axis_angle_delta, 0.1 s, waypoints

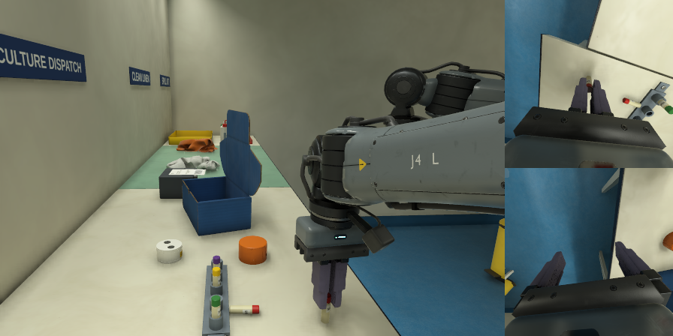R 391 26 147, 0 0 -100, 0 100 0, 94. L 248 240 45, 0 0 -100, 4 100 0, 12. Base. Camera -150 467 346, 94 -25 -23, -26 -97 2

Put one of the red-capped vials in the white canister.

right position: 0.0 0.0 0.0
left position: 0.0 0.0 1.5; rotation: 0.78 -0.40 0.48 0.2; gripper: 1.0
base: 0.0 0.0 0.0
